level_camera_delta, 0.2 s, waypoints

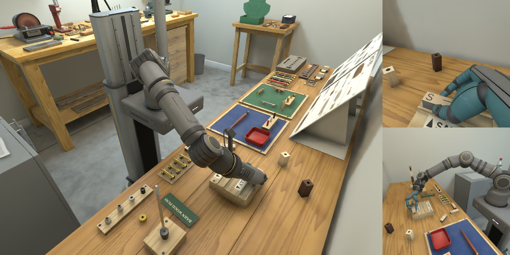R 186 496 425, 37 74 56, 77 9 -64, 6, tips 13 26 104, 13 52 105, 6 37 55. Base. Camera 552, -1 60 80, 100 1 0

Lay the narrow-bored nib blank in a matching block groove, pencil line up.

R499504503494500492494t501506499i501495499m500500501 B501501500
